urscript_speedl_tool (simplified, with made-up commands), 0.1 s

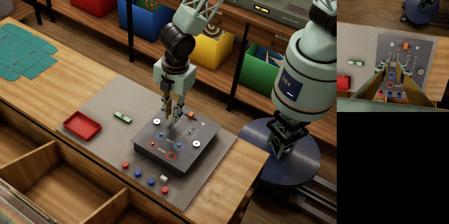R 50 1027 894, 0 100 0, 82 0 -57, 23. Base. Camera 1154, 3 75 66, 100 -4 0

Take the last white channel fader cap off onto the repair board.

speedl(in_tool([-0.208, -0.022, -0.026, 0.00, 0.00, 0.00]), a=5)
rq_move(255)
set_base([0.000, 0.000, 0.00])
